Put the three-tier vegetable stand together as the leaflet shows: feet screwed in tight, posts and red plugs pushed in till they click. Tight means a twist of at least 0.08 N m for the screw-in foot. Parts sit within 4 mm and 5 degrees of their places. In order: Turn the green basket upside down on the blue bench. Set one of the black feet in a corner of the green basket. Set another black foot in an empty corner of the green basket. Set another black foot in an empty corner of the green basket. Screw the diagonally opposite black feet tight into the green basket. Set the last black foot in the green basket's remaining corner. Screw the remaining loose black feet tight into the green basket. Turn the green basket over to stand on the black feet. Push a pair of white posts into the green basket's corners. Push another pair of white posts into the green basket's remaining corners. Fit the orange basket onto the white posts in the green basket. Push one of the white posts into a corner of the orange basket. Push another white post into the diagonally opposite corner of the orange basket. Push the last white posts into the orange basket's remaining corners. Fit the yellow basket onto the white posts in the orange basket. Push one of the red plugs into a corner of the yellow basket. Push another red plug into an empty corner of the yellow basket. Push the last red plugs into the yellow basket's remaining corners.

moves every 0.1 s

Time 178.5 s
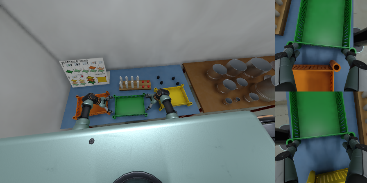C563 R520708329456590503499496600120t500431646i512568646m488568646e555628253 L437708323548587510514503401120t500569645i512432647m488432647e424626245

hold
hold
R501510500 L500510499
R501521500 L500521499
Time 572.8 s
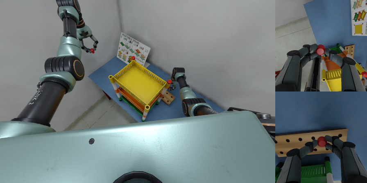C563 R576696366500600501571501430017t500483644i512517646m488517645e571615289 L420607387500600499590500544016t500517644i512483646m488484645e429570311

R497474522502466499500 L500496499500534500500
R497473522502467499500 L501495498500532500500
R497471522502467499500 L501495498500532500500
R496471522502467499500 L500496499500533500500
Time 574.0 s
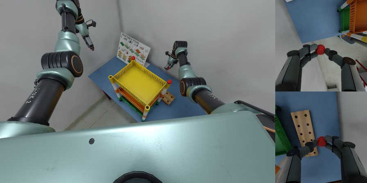C563 R567661394498600509578496563017t500483644i512517646m488517645e565598309 L421603389499600499555500416016t500517644i512483646m488484645e430565312

R484471512502467498500 L501496498500533500500
R483471511502467498500 L501496498500533500500
R482472510502466498500 L500496498499533500500
R481473508502467498500 L500495498499532500500
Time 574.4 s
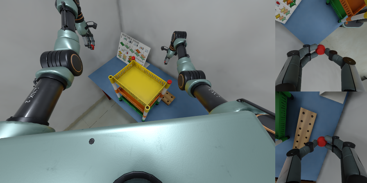C563 R559648401495599511532492594017t500483644i512517646m488517645e562592314 L421601389499600499502499400016t500517644i512483646m488484645e430564312

R479473507502466498500 L501495498500533500500
R479475505501467498500 L501496498500533500500
R477476503501467498500 L500496498500533500500
R476475503502467498500 L500495498500533499500
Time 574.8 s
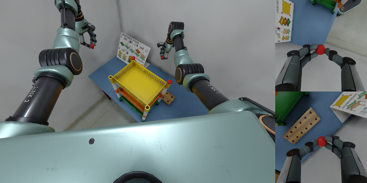C563 R550637404493599510482489598017t500483644i512517646m488517645e557585318 L421600389498600499454499411016t500517644i512483646m488484645e431563313

R475476501502466498500 L500496497499533499500
R475477500501467498500 L500496497499533500500
R474478499501466498500 L501496498500533500500
R475479497501467498500 L501495498500532500500
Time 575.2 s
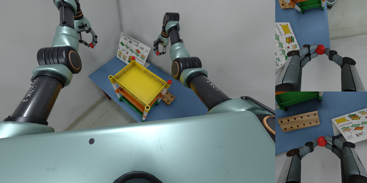C563 R539627405492599508436489576017t500483644i512517646m488517645e551579321 L422599390499600499417498445016t500517644i512483646m488484645e431561313

R474480496501467498500 L501495498500533500500
R474480495502467498500 L501496498500533500500
R473480493502467498500 L501496497499533500500
R472480492501467498500 L501496497499533500500
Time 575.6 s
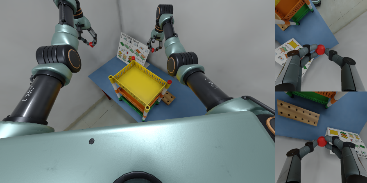C563 R527619404491599506407490535017t500483644i512517646m488517645e544574322 L422597390498600499400498492016t500517644i512483646m488484645e431560313

R474481492501467498500 L500496497500533500500
R474481491501467498500 L500496498500533500500
R474481490501467498500 L501496498499532500500
R475481489501466497500 L502495498499533499500
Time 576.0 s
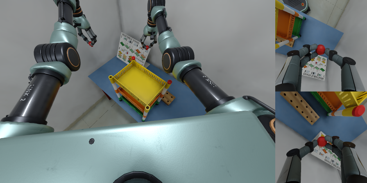C563 R515611401492600503401493485017t500483644i512517646m488517645e538568322 L422596390498600499409499540016t500517644i512483646m488484645e431558313

R476482488500467497500 L501495497500533499500
R476481488500467498500 L500495497500532500500
R477481488501467498500 L501497497500528500500
R478481487501467498500 L502497497500523500500
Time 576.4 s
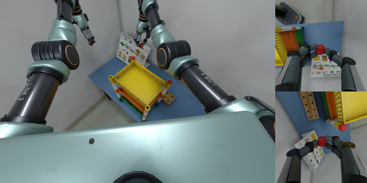C563 R504604397496600501420497440017t500483644i512517646m488517645e531562322 L422594390498600499436500577016t500517644i512483646m488484645e431556314

R479480486500466498500 L501498496500513500500
R481480487500467497500 L501498497500504500500
R484482488501471498500
R487485489501476498500 L501498497500500500500
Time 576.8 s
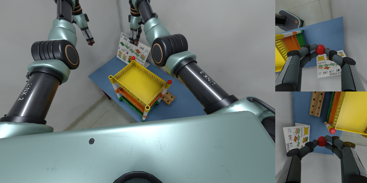C563 R496596393499600500457500410017t500483644i512517646m488517645e525556320 L422594391499600499446500584016t500517644i512483646m488484645e431556314

R494492493500487499500
R499497496500496500500
R502499497
R502499497500500500500
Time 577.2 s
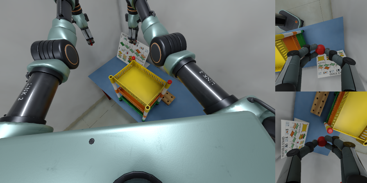C563 R494594392500600500468500405017t500483644i512517646m488517645e524555320 L422594391499600499446500584016t500517644i512483646m488484645e431556314

R502499497
hold
hold
hold
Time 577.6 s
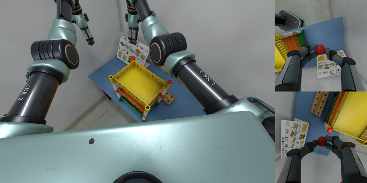C563 R494594392500600500468500405017t500483644i512517646m488517645e524555320 L422594390499600499446500584016t500517644i512483646m488484645e431556314

R502499496 L501499496
R503499495 L501499495
hold
hold
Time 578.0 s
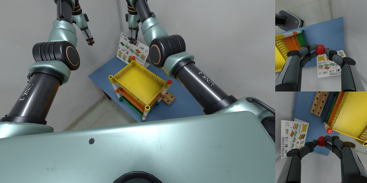C563 R494594391500600500468500405017t500483644i512517646m488517645e524556320 L422594390499600499446500584016t500517644i512483646m488484645e431557314

R502500497
hold
B499501499
R502499497 B496504495
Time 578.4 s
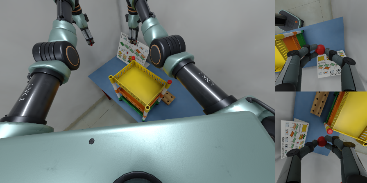C563 R494594391500600500468500405017t500483644i512517646m488517645e524557320 L422594390499600499446500584016t500517644i512483646m488484645e431557313

B491510487
Lt500473486i500525488 B484517479
B478523471
B473528464
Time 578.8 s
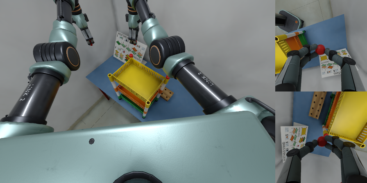C563 R494594391500600500468500405017t500483644i512517646m488517645e523557321 L422594389498600499446500584016t500517644i512483646m488484645e431558313

B468534456
B464539451
B461543446
B458547441
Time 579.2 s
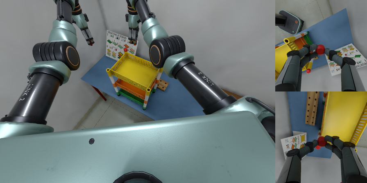C563 R494594391500600500468500405017t500483644i512517646m488517645e523557323 L422594390498600499446500584016t500517644i512483646m488484645e431557314

B456550437
B456551437
B453553435
B454552436
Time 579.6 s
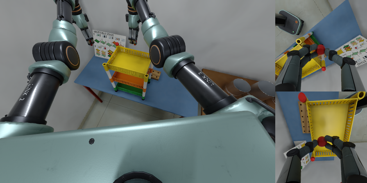C563 R494594391500600500468500405017t500483644i512517646m488517645e524557324 L422594390498600499446500584016t500517644i512483646m488484645e431557315

B455550437
B456550437
B458546441
B462542446
